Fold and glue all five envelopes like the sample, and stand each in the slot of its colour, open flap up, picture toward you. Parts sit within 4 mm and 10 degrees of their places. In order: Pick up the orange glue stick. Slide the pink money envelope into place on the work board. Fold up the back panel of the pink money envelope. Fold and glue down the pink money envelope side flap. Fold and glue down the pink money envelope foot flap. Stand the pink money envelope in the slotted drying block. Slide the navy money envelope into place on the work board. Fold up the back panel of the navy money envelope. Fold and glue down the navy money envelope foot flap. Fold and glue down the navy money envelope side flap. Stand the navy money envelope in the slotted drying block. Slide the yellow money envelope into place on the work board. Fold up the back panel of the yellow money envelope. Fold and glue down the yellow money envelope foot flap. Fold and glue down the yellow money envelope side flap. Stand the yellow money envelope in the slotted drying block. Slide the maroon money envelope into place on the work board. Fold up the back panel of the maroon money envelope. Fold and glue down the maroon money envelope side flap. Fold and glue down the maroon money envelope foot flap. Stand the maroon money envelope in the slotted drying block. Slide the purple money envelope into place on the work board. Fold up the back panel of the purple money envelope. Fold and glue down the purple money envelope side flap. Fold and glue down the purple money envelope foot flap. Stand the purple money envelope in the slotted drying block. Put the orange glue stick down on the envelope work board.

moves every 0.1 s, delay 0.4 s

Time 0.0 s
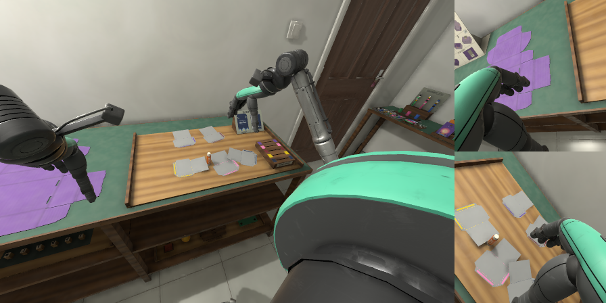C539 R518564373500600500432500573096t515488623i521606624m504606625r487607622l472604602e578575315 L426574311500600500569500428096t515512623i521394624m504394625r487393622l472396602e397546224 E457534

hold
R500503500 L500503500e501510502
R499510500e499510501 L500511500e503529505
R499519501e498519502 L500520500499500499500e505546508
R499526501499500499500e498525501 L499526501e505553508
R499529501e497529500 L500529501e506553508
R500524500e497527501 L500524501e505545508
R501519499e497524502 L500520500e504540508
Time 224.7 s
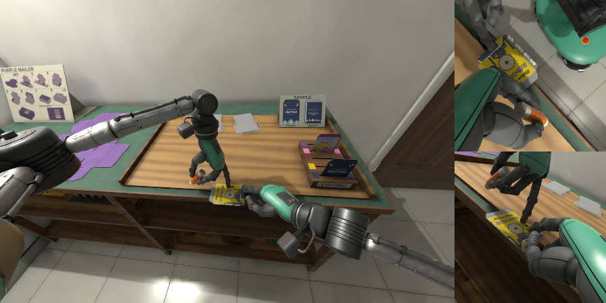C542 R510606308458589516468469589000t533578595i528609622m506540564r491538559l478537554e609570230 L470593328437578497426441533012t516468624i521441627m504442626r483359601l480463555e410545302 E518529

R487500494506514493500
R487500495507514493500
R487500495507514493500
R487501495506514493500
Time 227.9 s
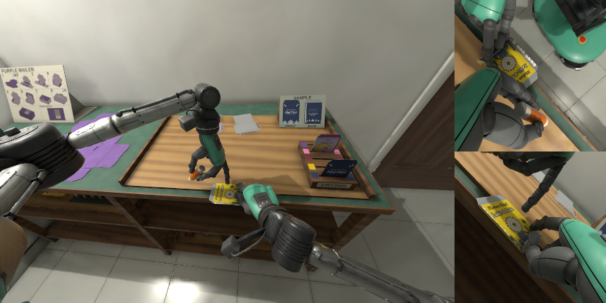C542 R508612315493595531478468592000t533578595i529613620m506540564r491538559l478537554e593585238 L470589329435576496428440533012t516468624i521441627m504442626r481361603l480463555e412544304 E518529

L500512502
Ri498494502 L499515500
R501502501 L500513500
R500493501 L500508500
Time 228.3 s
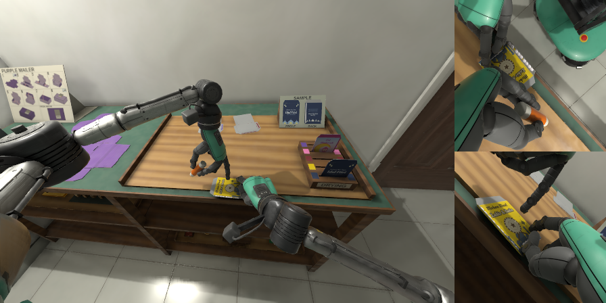C542 R509611322492595531477468592000t533578595i529611621m506540564r491538559l478537554e592584241 L471588333435576496428439533012t516468624i521441627m504442626r481361604l480463555e414544305 E518529

R498484498i499495502 Lr498499499
R490483482502498496500i500498501e500498504
R483490464506495494500i501503499e500503497
R481502455508494493500i501504499e499509490 L499505499r496498498
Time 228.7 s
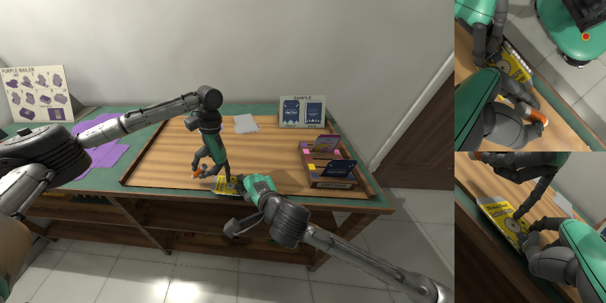C542 R509611323492595531478468592000t533578595i529610621m506540564r491538559l478537554e591584241 L471593334435576497427440533012t516468624i521441627m504442626r482362604l480463555e414546305 E518529

R482509457507494493500e497511487 Le504498502
R488508474504496496500e497508492
R495503491
hold
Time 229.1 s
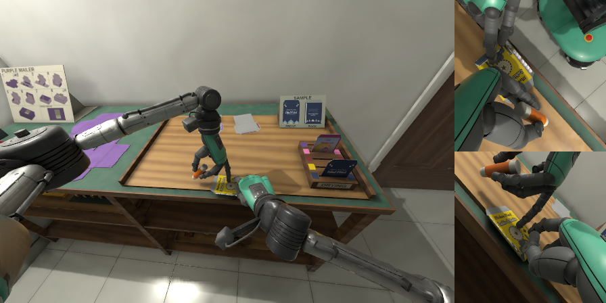C542 R505605315496594535473466590000t533578595i528606623m506540564r491538559l478537554e591583242 L471593333437578497426441533012t516468624i521441627m504442626r483362604l480463555e414546304 E518529

R501500502500500500500
hold
hold
hold
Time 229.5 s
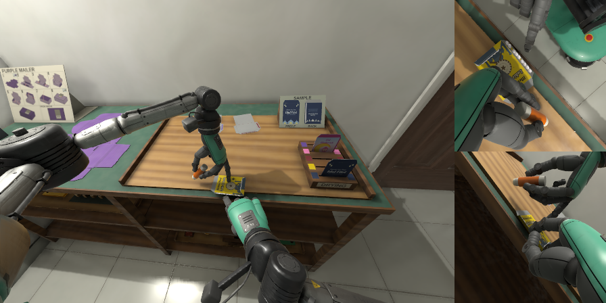C542 R500608304500591541466461586000t533578595i529610622m506540564r491538559l478537554e590586239 L471593333437578497426441533012t516468624i521441627m504442626r483361604l480463555e414545304 E518529

hold
hold
R501501501
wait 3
R498505502
